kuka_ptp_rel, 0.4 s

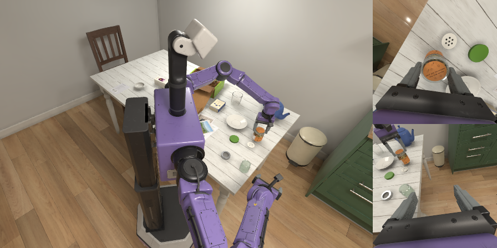R joints 87 89 69 137 40 25 23, 456 -196 154, 62 53 -58, 64 -76 0, 91. L joints 104 25 51 71 93 76 -100, 605 194 94, 0 0 -100, -91 41 0, 65. Torso joints 734. Base. Camera -16 -579 966, 13 70 -70, 99 -14 4

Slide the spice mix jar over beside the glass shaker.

R: PTP_REL {A1 -0.14, A2 -3.83, A3 -5.08, A4 -4.13, A5 50.74, A6 -8.41, A7 -55.24}
L: PTP_REL {A1 3.82, A2 2.11, A3 0.16, A4 10.14, A5 -1.87, A6 -0.65, A7 -5.42}
L: GRIP(53.0)
